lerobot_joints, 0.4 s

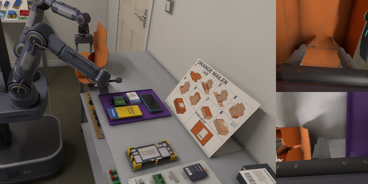R joints 7 23 -23 91 39 73 -42, 482 -272 807, 21 70 -68, 4 -70 -71, 0. L joints -10 24 25 90 -26 81 -46, 428 82 863, 0 0 -100, -100 -6 0, 78. Torso joints 285. Base. Camera 229 -1300 1479, 35 76 -54, 93 -34 12
{"right_j1.pos": 7.3, "right_j2.pos": 22.6, "right_j3.pos": -22.9, "right_j4.pos": 91.5, "right_j5.pos": 38.9, "right_j6.pos": 73.1, "right_j7.pos": -42.0, "right_grip.pos": 0, "left_j1.pos": -9.8, "left_j2.pos": 23.7, "left_j3.pos": 24.7, "left_j4.pos": 90.1, "left_j5.pos": -26.4, "left_j6.pos": 80.9, "left_j7.pos": -45.6, "left_grip.pos": 71, "t1.pos": 284.8, "forward.pos": 0.0, "left.pos": 0.0, "turn_left.pos": 0.0}

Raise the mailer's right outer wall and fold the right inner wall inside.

{"right_j1.pos": 2.3, "right_j2.pos": 17.9, "right_j3.pos": -22.0, "right_j4.pos": 92.2, "right_j5.pos": 36.7, "right_j6.pos": 73.0, "right_j7.pos": -34.6, "right_grip.pos": 0, "left_j1.pos": -9.5, "left_j2.pos": 24.1, "left_j3.pos": 24.5, "left_j4.pos": 90.7, "left_j5.pos": -26.4, "left_j6.pos": 80.4, "left_j7.pos": -45.6, "left_grip.pos": 72, "t1.pos": 284.2, "forward.pos": 0.0, "left.pos": 0.1, "turn_left.pos": 0.0}
